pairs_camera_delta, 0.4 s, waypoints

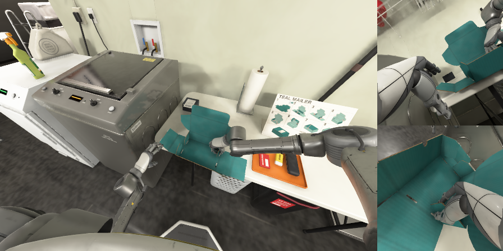R 191 173 806, 26 63 73, -88 -14 44, 0, tips 17 41 134, 23 56 131, 4 52 125, -11 106 133. L -181 176 761, 42 -8 91, -23 96 19, 104, tips 9 10 133, 25 -110 136, 7 -113 135, -11 -113 132. Base. Head 11 46. Camera 1466, 0 -69 -72

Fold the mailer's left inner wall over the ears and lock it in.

R: position x=+0 y=+4 z=+3 rotation rx=-0.7 ry=+0.3 rz=-0.4 thumb thumb_x=+6 thumb_y=+28 thumb_z=-12 index index_x=+0 index_y=-8 index_z=-4 middle middle_x=+2 middle_y=-6 middle_z=-4 ring ring_x=+1 ring_y=-1 ring_z=+0 | L: position x=-24 y=+39 z=+65 rotation rx=+3.4 ry=+1.4 rz=-0.7 thumb thumb_x=+0 thumb_y=+1 thumb_z=-1 index index_x=+1 index_y=-3 index_z=-2 middle middle_x=+0 middle_y=-1 middle_z=+0 ring ring_x=+0 ring_y=+0 ring_z=+0 | base forward=+0 left=+0 turn_left=+0.0
